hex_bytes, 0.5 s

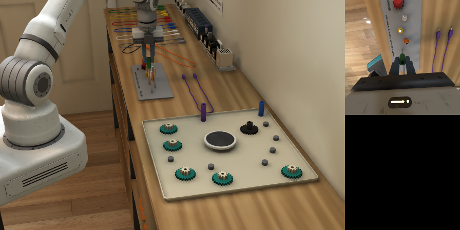R -97 724 1703, 0 100 0, 99 0 16, 17. Base. Camera 837, 0 49 87, 100 1 0

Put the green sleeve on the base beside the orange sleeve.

7FE803814800800800EBC800800800
